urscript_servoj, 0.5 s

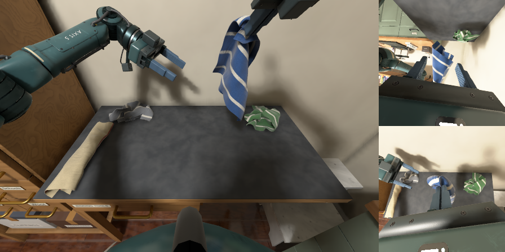R joints 113 42 -68 109 83 -93 53, 481 -128 1229, 68 18 -71, 27 -96 1, 2. L joints 94 25 -78 55 -38 84 -76, 556 38 1112, -22 -83 -50, 95 -30 7, 70. Torso joints 356. Base. Head 0 42. Camera 113 0 1290, 74 0 -67, 0 -100 0
servoj([1.9702, 0.7247, -1.1908, 1.9057, 1.4400, -1.6193, 0.9195]) # right
rq_move(250) # right
servoj([1.6341, 0.4328, -1.3698, 0.9606, -0.6589, 1.4623, -1.3262]) # left
rq_move(92) # left
set_torso([0.356])
set_base([0.000, 0.000, 0.0000])
set_head([0.0011, 0.7346])

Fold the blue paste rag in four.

rq_move(248) # right
servoj([1.4995, 0.4975, -1.2826, 1.1656, -0.5807, 1.0804, -1.2061]) # left
